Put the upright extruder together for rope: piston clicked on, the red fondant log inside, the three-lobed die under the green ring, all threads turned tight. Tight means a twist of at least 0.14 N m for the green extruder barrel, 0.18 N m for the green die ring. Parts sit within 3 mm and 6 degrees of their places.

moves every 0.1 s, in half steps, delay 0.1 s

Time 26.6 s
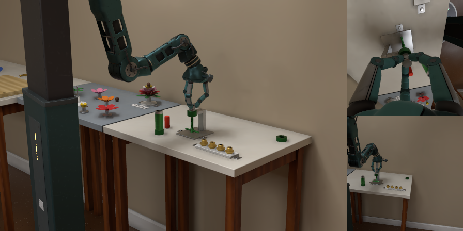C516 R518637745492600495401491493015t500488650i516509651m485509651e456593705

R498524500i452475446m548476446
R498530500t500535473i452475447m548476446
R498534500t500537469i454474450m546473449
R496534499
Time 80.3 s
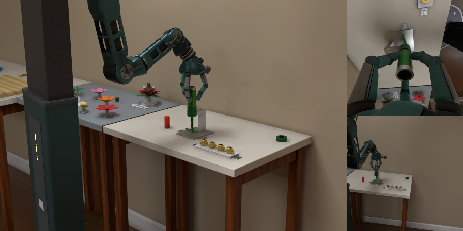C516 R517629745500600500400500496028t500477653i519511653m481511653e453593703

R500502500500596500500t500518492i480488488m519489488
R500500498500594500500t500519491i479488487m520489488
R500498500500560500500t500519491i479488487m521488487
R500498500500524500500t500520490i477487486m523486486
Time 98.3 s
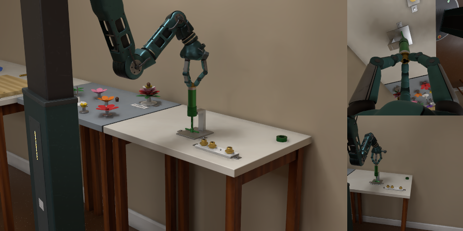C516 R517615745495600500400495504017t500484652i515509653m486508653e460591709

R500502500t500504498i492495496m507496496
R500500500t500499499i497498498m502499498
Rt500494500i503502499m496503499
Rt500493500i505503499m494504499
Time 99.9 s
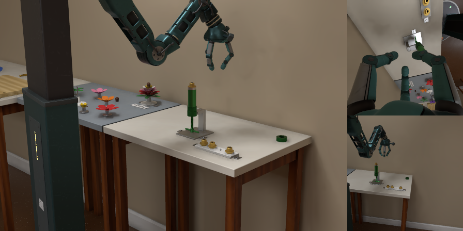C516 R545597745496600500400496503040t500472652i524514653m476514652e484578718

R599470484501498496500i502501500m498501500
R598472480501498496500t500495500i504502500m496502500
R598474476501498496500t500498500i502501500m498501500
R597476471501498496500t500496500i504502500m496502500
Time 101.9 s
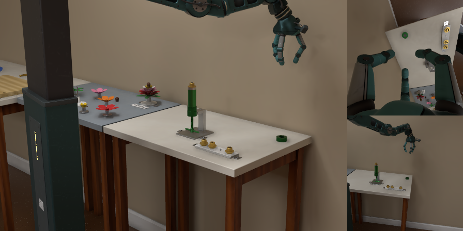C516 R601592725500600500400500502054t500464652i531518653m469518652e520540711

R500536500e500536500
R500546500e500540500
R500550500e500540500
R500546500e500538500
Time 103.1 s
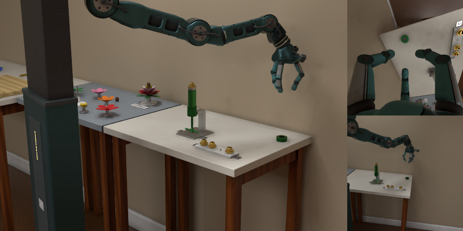C516 R601618725500600500400500502054t500464652i531518653m469518652e520564711

R500538500e500542500
R500540500e500542500
R500542500e500542500
R500544500e500542500
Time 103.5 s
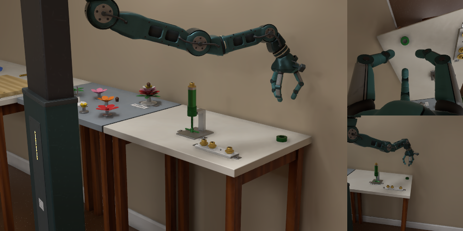C516 R601626725500600500400500502054t500464652i531518653m469518652e520573711

R500542500e500542500
R500542500e500542500
R500540500e500542500
R500540500e500542500
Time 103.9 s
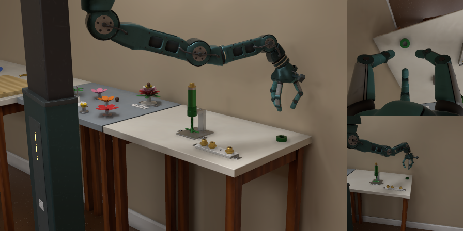C516 R601636725500600500400500502054t500464652i531518653m469518652e520582711

R500540500e500542500
R500544500e500544500
R500546500e500544500
R500544500e500544500
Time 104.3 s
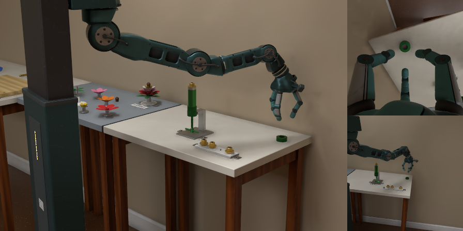C516 R601645725500600500400500502054t500464652i531518653m469518652e520591711

R500542500e500544500
R500542500e500544500
R500542500e500544500
R500538500e500544500
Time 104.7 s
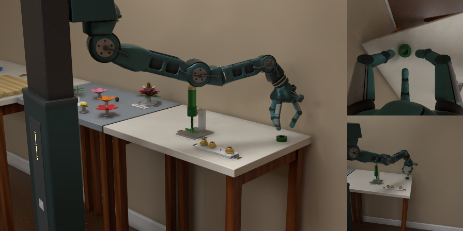C516 R601654725500600500400500502054t500464652i531518653m469518652e520601711

R500530500e500542500
R500520500e500528500
R500512500e500514500
hold
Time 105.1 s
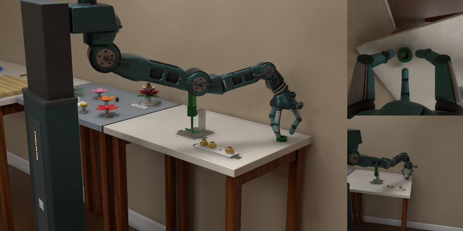C516 R602659725500600500400500502054t500464652i531518653m469518652e520607711

hold
hold
hold
R498512500
R498522500
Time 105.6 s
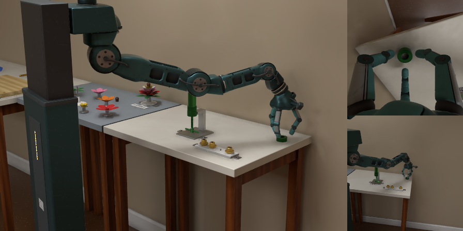C516 R602659725500600500400500502054t500464652i531518653m469518652e520608711

R500526500
R500520500
R500510500
hold
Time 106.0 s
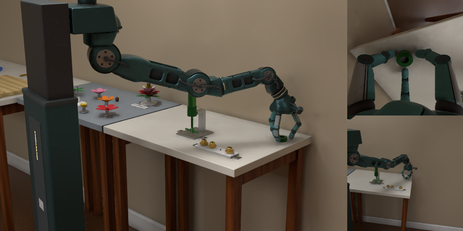C516 R601664725500600500400500502054t500464652i531518653m469518652e519608711

hold
R500502500t500503500i497498500m502499500
R502504500t500505500i495497500m504498500
Rt500505500m504498500
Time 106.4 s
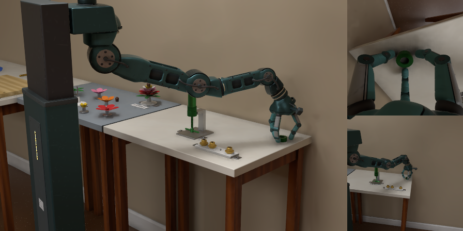C516 R602664725500600500400500502050t500467652i528516653m471517652e520608711

Rt500505500i495497500m504498500
Rt500505500i495497500m504498500
Rt500505500i495497500m504498500
Rt500505500i495497500m504498500
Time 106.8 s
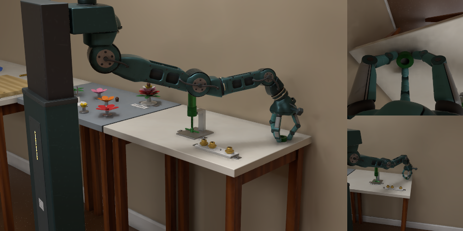C516 R602664725500600500400500502039t500473653i523513653m475514653e520608711

Rt500501499i498499499m502499499
Rt500504498i493496497m506496497
R500498500t500508497i489494495m510494496
R500488500t500509497i488493495m511494496e500488500
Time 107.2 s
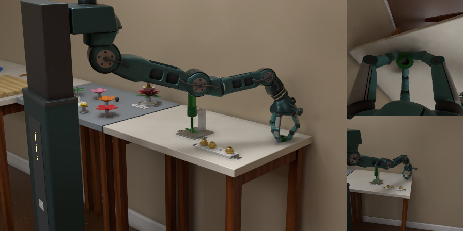C516 R602664725500600500400500502036t500474652i522513653m476514652e520608711

R500478500e500476500
R500470500e500468500
R498466500e500466500
R500456500e500460500
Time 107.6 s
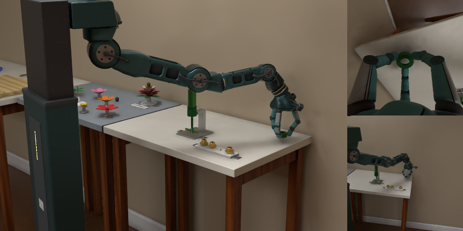C516 R602658725500600500400500502036t500474652i522513653m477514652e520602711

R500450500e500458500
R500448500e500458500
R498454500e500460500
R500460500e500458500
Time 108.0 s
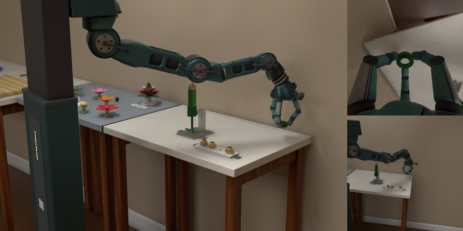C516 R602647725500600500400500502036t500474652i522513653m477514652e520593711

R500462500e500458500
R500458500e500458500
R500456500e500458500
R500458500e500458500
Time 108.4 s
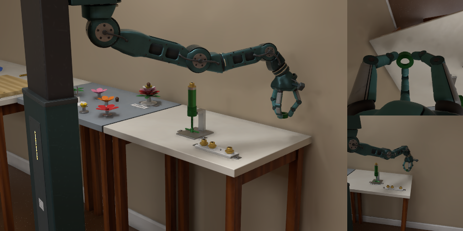C516 R602639725500600500400500502036t500474652i522513653m477514652e520584711

R500462500e500460500
R500462500e500462500
R500462500e500462500
R500460500e500462500
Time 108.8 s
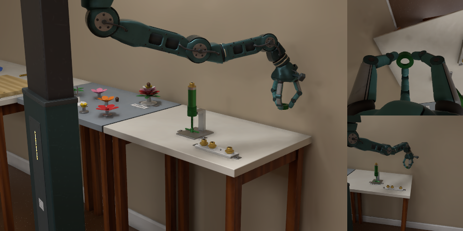C516 R602630725500600500400500502036t500474652i522513653m477514652e520575711

R500460500e500462500
R500464500e500462500
R500464500e500462500
R498462500e500462500
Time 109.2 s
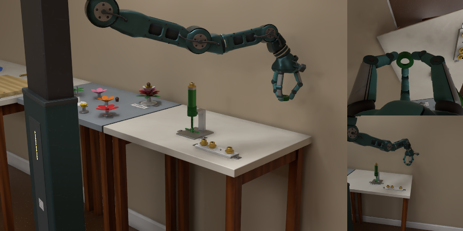C516 R602622725500600500400500502036t500474652i522513653m477514652e520567711

R498458500e500460500
R500456500e500456500
R500458500e500456500
R500456500e500456500
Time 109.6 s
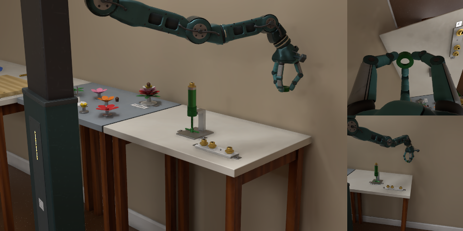C516 R602613725500600500400500502036t500474652i522513653m477514652e520558711

R500456500e500458500
R500460500e500460500
R500460500e500460500
R500462500e500460500
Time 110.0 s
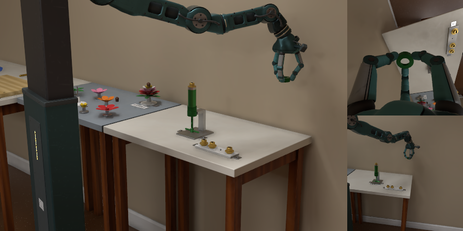C516 R602604725500600500400500502036t500474652i522513653m477514652e520549711

R500460500e500460500
R500460500e500460500
R500460500e500460500
R500462500e500460500
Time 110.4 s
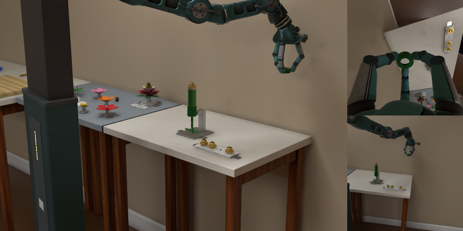C516 R602596725500600500400500502036t500474652i522513653m477514652e520541711

R498464500e500462500
R498470502e500460500
R500480502e500468500
R500488500e500484500
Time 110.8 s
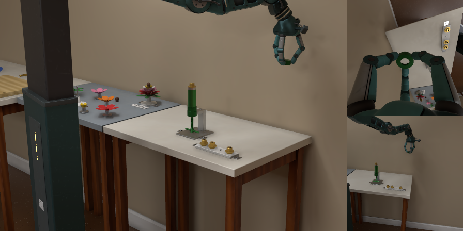C516 R602590725500600500400500502036t500474652i522513653m477514652e520533711

hold
hold
hold
hold
R476494515500498500500
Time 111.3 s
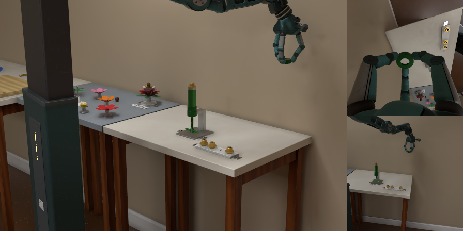C516 R602589725500600500400500502036t500474652i522513653m477514652e520533711

R449492529500494500500
R424498540500490500500
R409502544500488500500
R401508545500486502500
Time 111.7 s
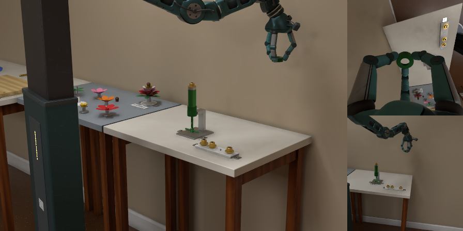C516 R590589731501600500400501497036t500474652i522513653m477514652e509551713

R399512540500486502500
R398516536500486502500
R397518532500486502500
R395518528500486502500
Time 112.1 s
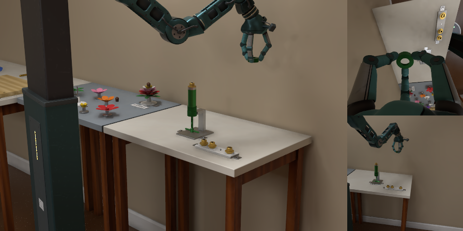C516 R569591740501600500401501486036t500474652i522513653m477514652e495566715

R394518523500486502500
R394522519500486502500
R395524513500486502500
R394526509500486502500
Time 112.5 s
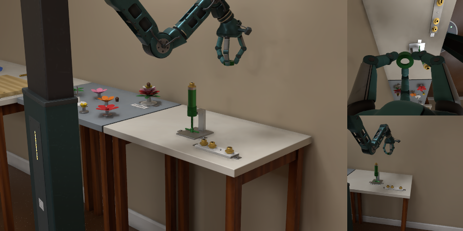C516 R547596745501600500403501476036t500474652i522513653m477514652e480577714

R396528506500486502500
R401534500500486502500
R410536495500486502500
R430536494500490502500
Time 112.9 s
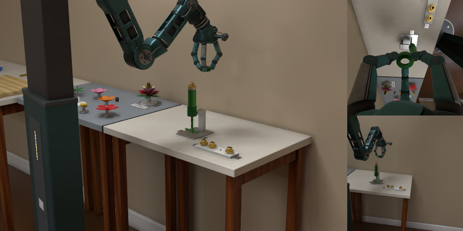C516 R525602746501600500406501466036t500474652i522513653m477514652e463585708

R456534496500494502500
R480524499
hold
R502502500
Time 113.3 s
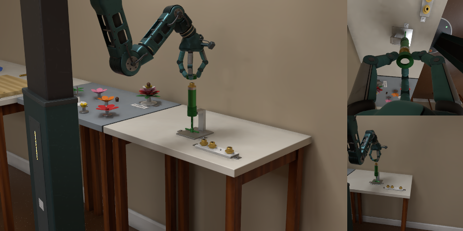C516 R517608745500600500407500463036t500474652i522513653m477514652e457587705

hold
hold
hold
R500512500
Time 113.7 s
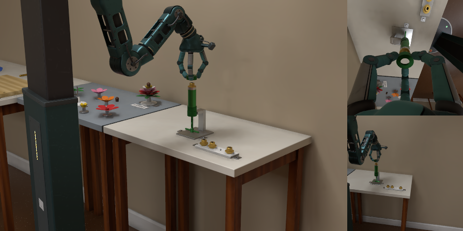C516 R517608745500600500407500463036t500474652i522513653m477514652e458587705

R502522500500500498500i489493495m509493496
R502528500i489493495m509493496
R500528500i489493495m509493496
R498526498i489493495m509493496
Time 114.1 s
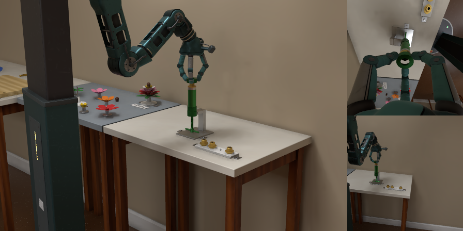C516 R517613745501600500407500463036t500474652i522513652m477514652e455588703

R500522500i489493495m509493496
R500514500i489493495m509493496
Ri490493495m509493496
Ri490493495m509493497
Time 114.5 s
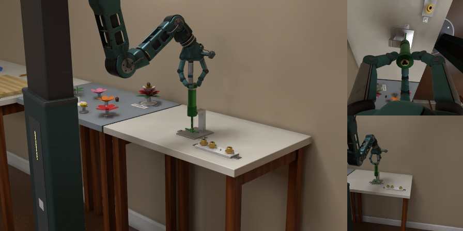C516 R517616745501600500407501463035t500474652i521512652m477513652e454588702

Ri490493495m509493497
R498502500500502500500t500511496i487491494m511492495
R498502502500512500500t500518492i479487488m520487490
R498502502500526502500t500521490i475484485m524484487
R498502502500556502500t500521490i475484485m524485487
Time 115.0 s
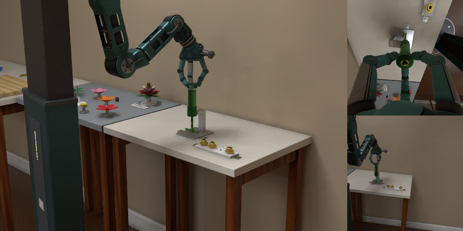C516 R517616745501600500405501468034t500474652i521512652m477513652e454588703

R498502502500582502500i475484485m524485487
R498500502500596500500i475484485m524485487
R498500502500600500500t500516493i481488490m518488491
R500502502500600500500t500506498i493496497m506496497
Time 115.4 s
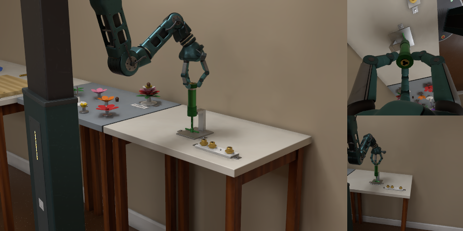C516 R517616745500600500403500526034t500475652i521512652m478513652e458587709

R500500502500594500500t500499500i501500500m499500500
R500500502498560500500t500499500
R500500502498516502500t500498500i501501500m499501500
R500500500500458502500t500498500i501501500m498501500
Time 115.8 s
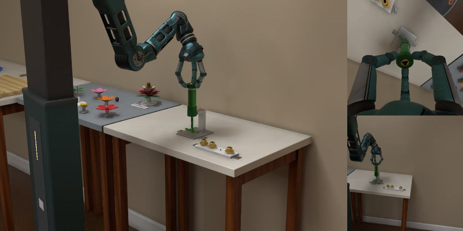C516 R517616745500600500430501571038t500472652i523513652m476514652e462584714

R500500500500412502500t500498500i502501500m498501500
R498500498500390500500
R498500498502388500500t500502500i498499500m501499500
R500500498502388500500t500504500i496498500m503498500
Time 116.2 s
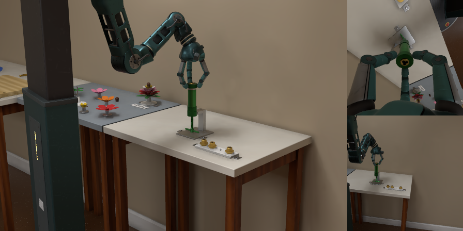C516 R517617745499600499401499516042t500470652i525514652m474515652e456588706

R502500500500394498500t500502500
R502500500500432498500t500499500i500500501m503498501
R500500500502482498500m503498501
R498500500502542500500t500505498i494496497m505497498
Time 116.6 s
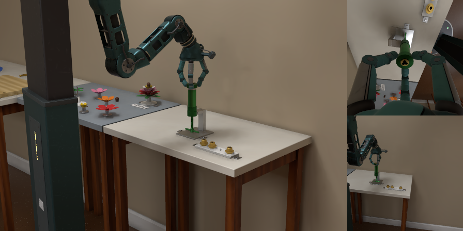C516 R517616745500600500410500457039t500471653i523514653m476514653e454588702

R498500500500588502500t500514495i483490491m515492492
R502500502500610500500t500521491i475485485m523487486
R502500502498614500500t500517494i480488490m519489490
R502498500498614500500t500505499i493496498m506496498
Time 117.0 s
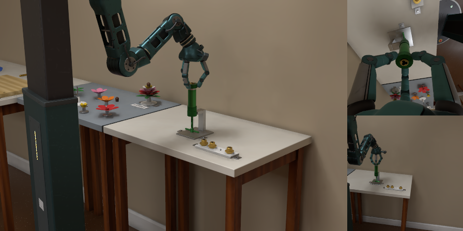C516 R517617745500600500402500518034t500473652i521512652m479512652e457587708

R502498500500608500500t500498501i501501501m499501501
R502498500500568500500t500497500i502501500m498501500
R502500498498518500500t500497500i502501500m498501500
R500500498500458500500t500497500i502501500m498501500
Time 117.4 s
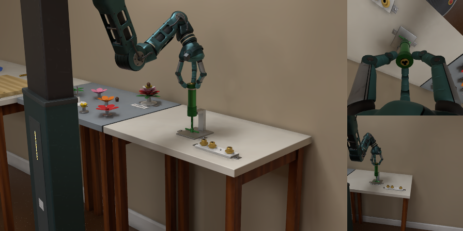C516 R517616745500600500430500571039t500471652i524514653m476514652e462584714

R498500500500412502500t500498500i502501500m498501500
R498500500500390500500t500500499
R498500500500386500500t500503500i497498500m503499500
R500500498500386500500t500504500i495497500m504498500
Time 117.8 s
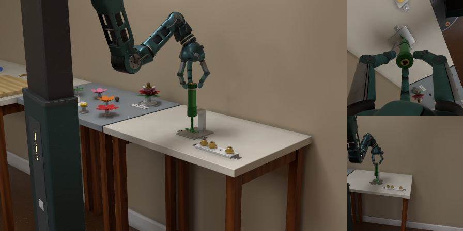C516 R517617745499600500401500517043t500469652i525515653m475515652e456587706

R500500498502394500500m504498500
R502500500502432498500t500499500i499500500m504497500
R502500500500482498500t500504499i493496497m506497498
R500500500500542500500t500513495i483490491m516491492
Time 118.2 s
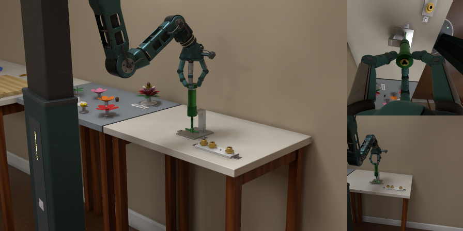C516 R517616745500600500410500457038t500471652i523513653m477513653e454588702

R500502500500588500500t500520492i474485485m525486485
R500500500500610500500t500515494i480488489m520488489
R500500500500614500500t500511496i485491493m515491493
R500500500500614500500t500503499i495497498m505497498
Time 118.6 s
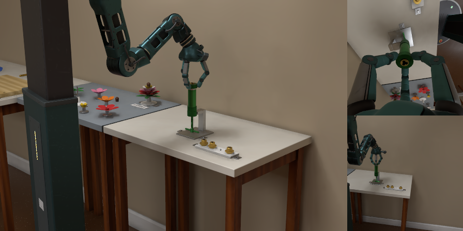C516 R517617745500600500402500518034t500473652i521512652m479512652e457587708

R500498500500606500500t500499500i501500500m499500500
R502500500498568500500t500498500i501501500m499501500
R502500500498518500500t500498500i502501500m499501500
R500500500500458500500t500498500i502501500m499501500
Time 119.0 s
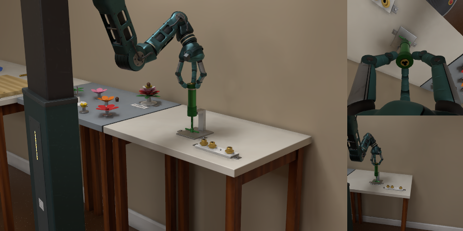C516 R517617745500600500430500571039t500472652i523513652m476514653e462584714

R498500500500410502500t500498500i502501500m498501500
R498500498500390502500t500499500
R500498498502386500500t500502501i497499500m503498500
R500500498502386498500t500503501i496497500m504497500
